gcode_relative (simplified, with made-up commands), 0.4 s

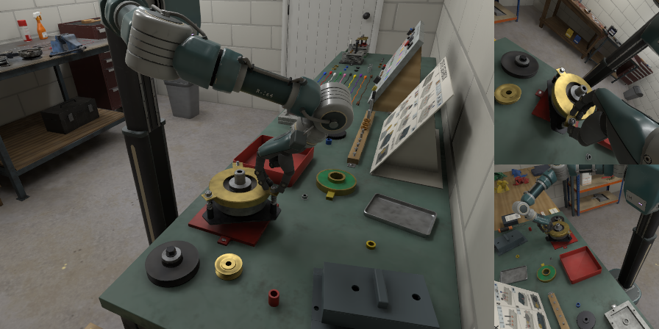R 505 -272 121, -1 0 -100, -99 13 1, 17, tips 15 30 124, 24 63 125, 6 62 125, -10 42 57, -22 41 52. Base. Camera 713 -849 534, -37 78 -51, 91 42 -2

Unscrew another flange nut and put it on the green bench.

G91 G1 X-0.4 Y-0.9 Z-0.5 A0.1 B0.0 C-49.5 S21.1
M100 (thumb) -0.1 2.0 0.0
M100 (ring) 0.1 -0.2 3.5
M100 (little) -0.3 0.5 2.0
